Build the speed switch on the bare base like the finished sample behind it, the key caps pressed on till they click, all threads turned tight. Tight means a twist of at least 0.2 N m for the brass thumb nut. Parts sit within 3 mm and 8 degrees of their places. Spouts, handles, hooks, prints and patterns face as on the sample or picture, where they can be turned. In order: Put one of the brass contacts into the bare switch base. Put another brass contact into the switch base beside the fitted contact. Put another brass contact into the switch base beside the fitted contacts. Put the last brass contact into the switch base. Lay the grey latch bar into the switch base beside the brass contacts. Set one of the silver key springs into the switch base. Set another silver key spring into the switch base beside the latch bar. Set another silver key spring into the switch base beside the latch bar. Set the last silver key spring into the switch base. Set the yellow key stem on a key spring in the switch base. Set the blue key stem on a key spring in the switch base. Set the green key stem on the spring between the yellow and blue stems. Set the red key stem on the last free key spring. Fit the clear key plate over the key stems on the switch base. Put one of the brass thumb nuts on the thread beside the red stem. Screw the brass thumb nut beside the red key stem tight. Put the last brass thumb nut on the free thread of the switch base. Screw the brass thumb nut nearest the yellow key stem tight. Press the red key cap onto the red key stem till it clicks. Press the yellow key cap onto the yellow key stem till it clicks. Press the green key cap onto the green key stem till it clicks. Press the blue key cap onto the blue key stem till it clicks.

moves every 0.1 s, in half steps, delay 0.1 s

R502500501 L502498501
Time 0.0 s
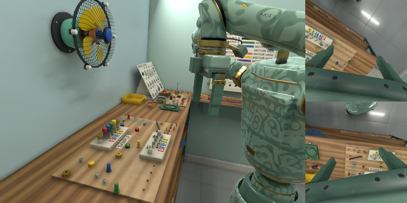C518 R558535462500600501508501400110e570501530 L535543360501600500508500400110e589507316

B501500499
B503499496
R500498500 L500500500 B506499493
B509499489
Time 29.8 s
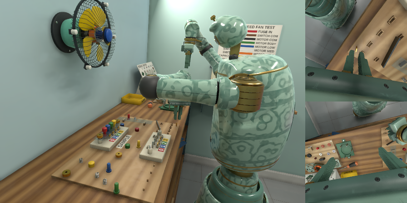C518 R554535525501600500473501404110e594508578 L540600477500600500401500486012e502543415

L502522494
L501524496
L500520500
L500516500
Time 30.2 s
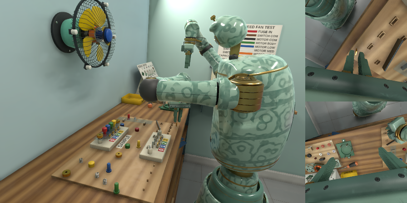C518 R554535525501600500473501404110e594508578 L540603476500600500401500486012e502545415

L502514501
L500510500
L500506500
hold
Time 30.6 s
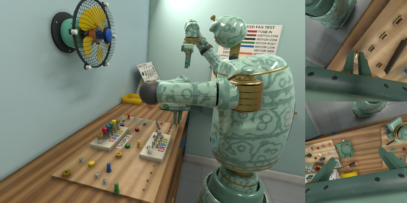C518 R554535525501600500473501404110e594508578 L540607476500600500401500486012e502548415

hold
L501498498500500500488
hold
hold
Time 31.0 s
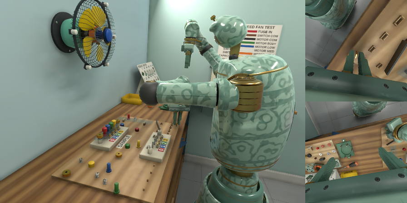C518 R554535525501600500473501404110e594508578 L540607476500600500401500486010e502548415

hold
L502498501
L502486501e500498500
L501472498
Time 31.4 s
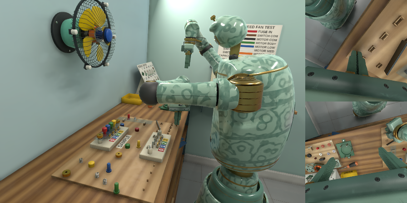C518 R554535525501600500473501404110e594508578 L540607476500600500401500486002e502548415

L497460489500502500500
L488452476500506500500
L477464452500512500500
L466482430498518499500
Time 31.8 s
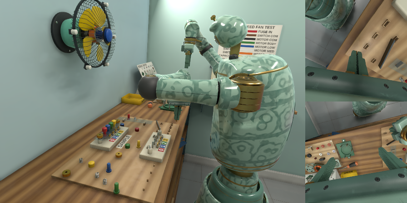C518 R554535525501600500473500404110e594508578 L538598472500600500401500490002e501542412

L460494417498522499500e488512407
L455498412500524500500e494522392
L454500407498526499500e503518388
L456502408498526501500e511516391
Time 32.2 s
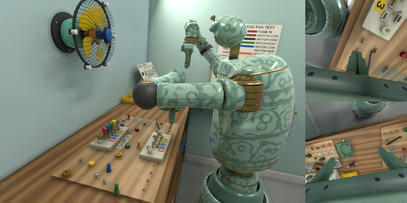C518 R554535525501600500473500404110e594508578 L528596454500600501400500507002e498544391

L457504412498524501500e520516395
L459506419498520501500e526516405
L472506440498516501500
L483506464500510500500
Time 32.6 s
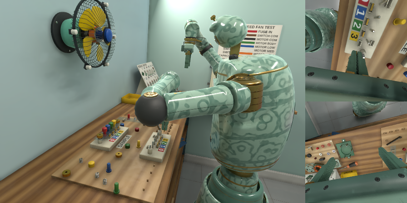C518 R554535525501600500473500404110e594508578 L519597436500600500403500523002e502548368

L490506483
L497504495
hold
hold
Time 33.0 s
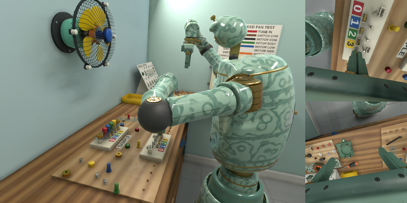C518 R554535525501600500473500404110e594508578 L518598433500600500404500526002e505549361

hold
L501504498500502500500
L501508498
L501508498
L501510498
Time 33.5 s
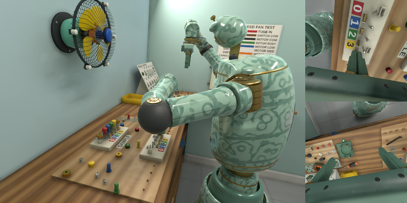C518 R554535525501600500473501404110e594508578 L518599433500600500404500527002e505550361

L500514500
L500518500
L500520500
L500520500
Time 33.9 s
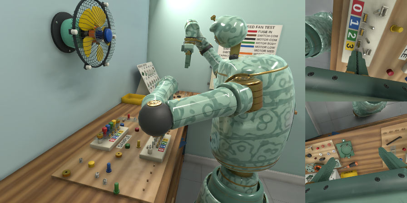C518 R554534525501600500473501404110e594508578 L518602432500600500404500527002e506552361

L500520500
L500524500
hold
hold
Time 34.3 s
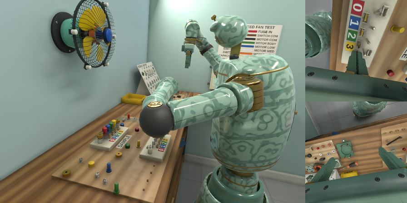C518 R554535525500600500473501404110e594508578 L518602432500600501404500527002e506553361

hold
L501510498
L501502498498500499510
L500500500
hold
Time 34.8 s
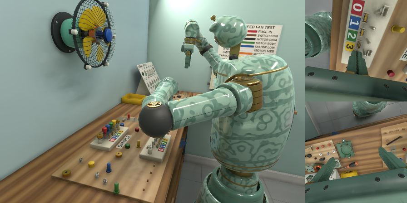C518 R554535525501600500473500404110e594508578 L518603432500600500404500527010e505552361

L502498499
L502496499
L500486500
L501472502
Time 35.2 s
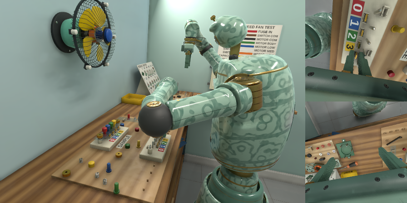C518 R554534525501600500473501404110e594508578 L518602432500600500404500527012e505552361

L500452513500496500500
L500438529500492500500
L496448555500484500500
L495470580500476500500e475472584
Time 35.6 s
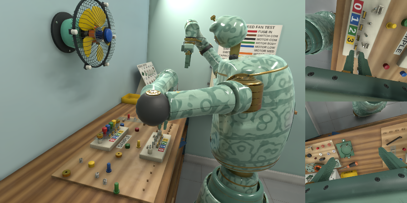C518 R554534525501600500473501404110e594508578 L517593436500600500403500524012e503544365

L495496594500472500500e478492596
L494516600502470501500e486506598
L492536598502470501500
L495546590502472499500
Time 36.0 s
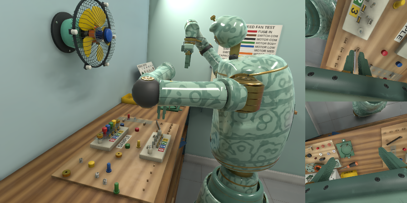C518 R554535525501600500473501404110e594508578 L516591455500600499400500504012e498540386

L497540568502480501500
L498526541502488501500
L499514518502494501500
L499508504
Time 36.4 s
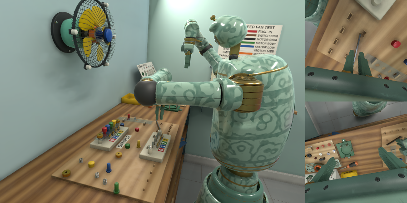C518 R554535525501600500473501404110e594508578 L515599470500600499401500488012e499544400

hold
hold
hold
L500512500
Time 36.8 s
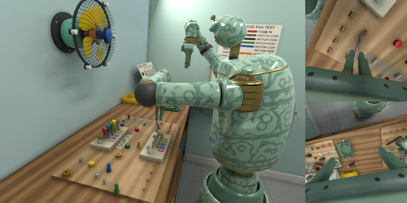C518 R554535525501600500473501404110e594508578 L515600471500600500401500487012e499545400

L498522499500498500500
L498524499
L500522500
L502518499
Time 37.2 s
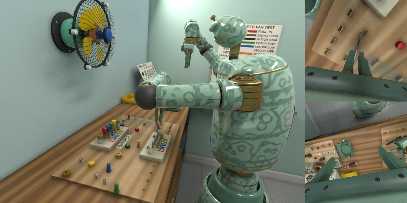C518 R554535525501600500473501404110e594508578 L514604471500600500401500486012e499548400

L501512498
L500508500
L502506501
hold
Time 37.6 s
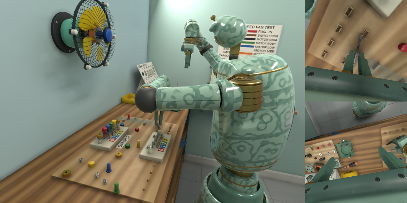C518 R554535525501600500473501404110e594508578 L514607471500600500401500486012e500550400

hold
L501500498500500500488
hold
hold
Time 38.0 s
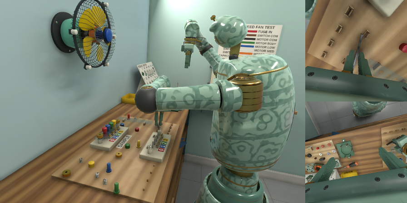C518 R554535525501600500473501404110e594508578 L515607471500600500401500486003e500551400

hold
L500498500
L500486500e500498500
L502470501
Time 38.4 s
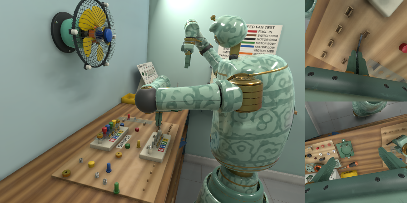C518 R554535525501600500473501404110e594508578 L515607471500600500401500486003e500551400

L501446496
L501430490500502500500
L496434470500508500500
L491448445500514500500
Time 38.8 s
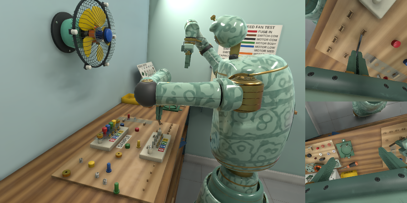C518 R554535525501600500473500404110e594508578 L514597470500600500401500487003e499543399

L486470419500518500500
L485490402498522499500e505510404
L482498397498526499500
L483502395498526499500
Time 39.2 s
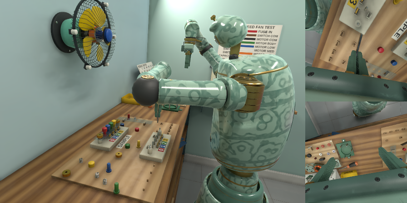C518 R554535525501600500473500404110e594508578 L512589454500600501400500500003e499540382

L483500395498524499500
L484500397498524501500
L486504413498520501500
L490508433498516499500
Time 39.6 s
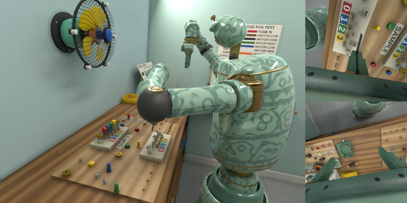C518 R554535525501600500473500404110e594508578 L508589431500600500402500519003e505542359

L493522460498510499500
L497536482e513534485
L499536496e506532493
L500526500
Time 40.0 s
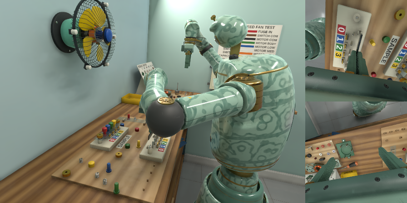C518 R554535525501600500473500404110e594508578 L506594421500600500404500527003e511547350

L502514501
L502506501
hold
hold
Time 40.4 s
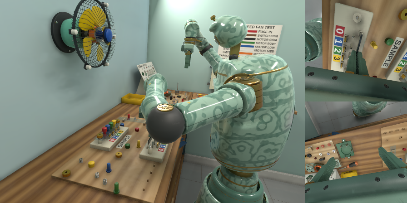C518 R554535525501600500473501404110e594508578 L506598421500600500404500527003e511550350

hold
L501500498
L501502498
L502506501
L502508501
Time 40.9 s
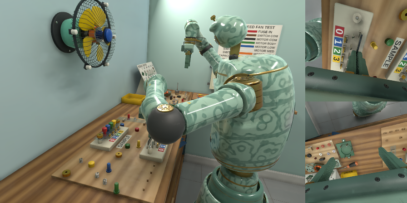C518 R554535525501600500473501404110e594508578 L506599421500600500404500527003e511550350

L502510501
L501510498
L501510498
L500508500
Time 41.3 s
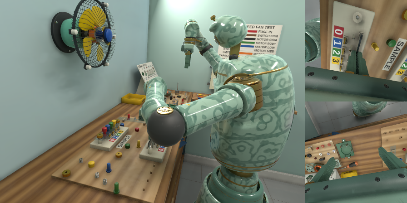C518 R554535525501600500473501404110e594508578 L506601421500600500404500527003e512552350

hold
hold
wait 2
L502498501500500500510
L502498501500500500509
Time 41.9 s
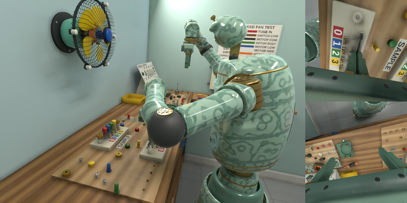C518 R554535525501600500473501404110e594508578 L506602421500600500404500527003e512553350

hold
L501488498
L501474498
L499458498
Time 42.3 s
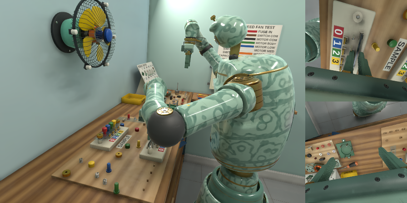C518 R554535525501600500473501404110e594508578 L506601421500600500404500527012e512552350

L495448496500500500509
L477460487500498500500
L453480476500496500500
L432492463500494500500
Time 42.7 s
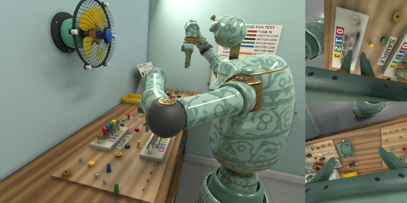C518 R554535525501600500473500404110e594508578 L504592420500600500404500526021e511546349

L415496454500494500500
L406498452500492500500
L406500452499492502500
L406500450499492502500
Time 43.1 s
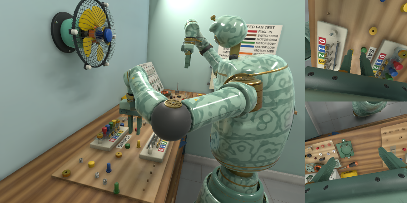C518 R554535525501600500473501404110e594508578 L486591411501600500402501521021e514546345

L406500450499492502500
L406502452501492502500
L406510452499494502500
L408522452499494502500
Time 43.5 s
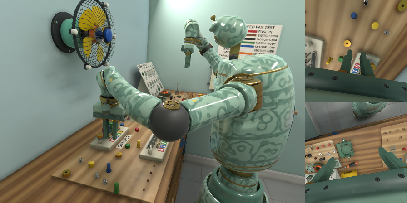C518 R554535525501600500473501404110e594508578 L465591400501600500401501516021e513547347

L413534456499492502500
L433534466499494502500
L458526479
L478514489499498504500
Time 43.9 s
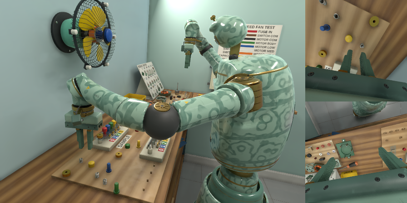C518 R554535525501600500473501404110e594508578 L446598390501600500401501511021e508550355

L492506498
hold
hold
hold
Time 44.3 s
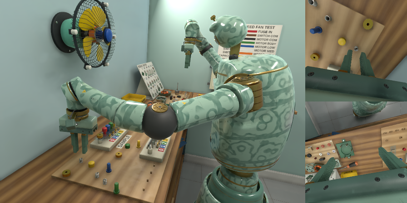C518 R554535525501600500473501404110e594508578 L443600389500600500401500510021e508551356

L501512498
L501526498
L502528499
L502522501
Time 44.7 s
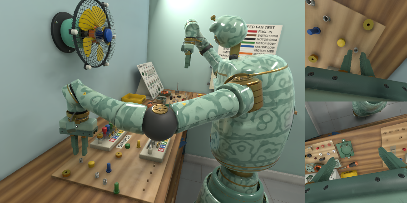C518 R554535525501600500473501404110e594508578 L443603389500600500401500510021e508553356

L500518500
L500514500
L501510498
L501506498500500500479
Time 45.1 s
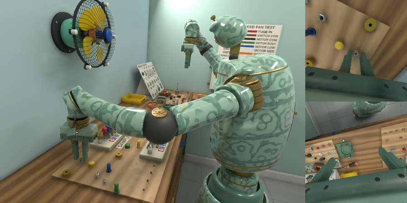C518 R554535525501600500473501404110e594508578 L443607389500600500401500510021e508555357

L502502501
L502500501
hold
L500498500
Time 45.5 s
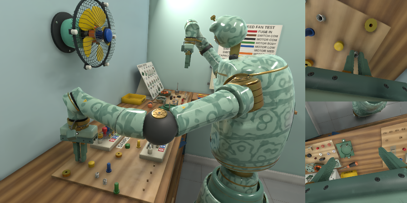C518 R554535525501600500473501404110e594508578 L444608389500600500401500510011e508555357

L500486500
L504470501500498500500
L515446504500492500500
L530430513500484500500
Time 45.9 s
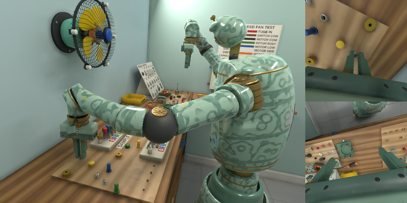C518 R554535525501600500473501404110e594508578 L444604389500600500400500508011e508554356

L552438528500470500500
L574456538501456498500
L589478545501448498500
L596494549501444498500
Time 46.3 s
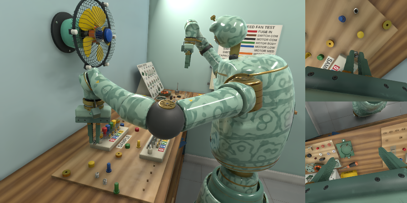C518 R554535525501600500473501404110e594508578 L457592396499600499402499482011e511547350

L598500549503444497500
L596500549503444497500
L596500549501444496500
L598500549501442498500
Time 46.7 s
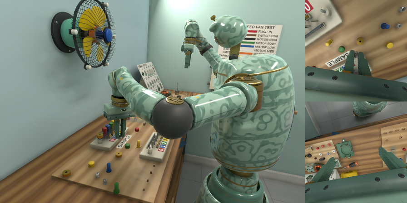C518 R554535525501600500473501404110e594508578 L478592407499600500418499443011e514544344

L598500549501442498500
L596500549502444499500
L592502550502446499500
L585504546501450498500
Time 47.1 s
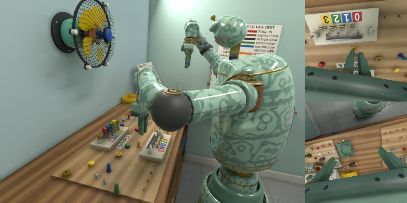C518 R554535525501600500473501404110e594508578 L499592417499600500450499414011e513540346

L565506534501462498500
L542506521502476499500
L520504510
L508504502
